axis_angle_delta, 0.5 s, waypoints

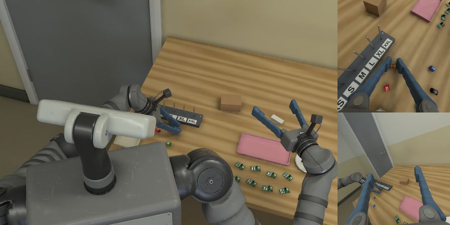R 333 -553 294, 99 15 -7, 14 -97 -17, 124. L 549 -285 21, -6 -63 -78, -99 10 0, 14. Camera -547 -40 1375, 65 -13 -75, -22 -98 -2

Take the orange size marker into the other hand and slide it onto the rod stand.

right position: 2.0 3.6 -2.1; rotation: 0.05 0.80 0.59 5.8; gripper: 10.4
left position: 0.1 0.1 2.3; rotation: -0.04 0.69 0.72 6.9; gripper: 1.0
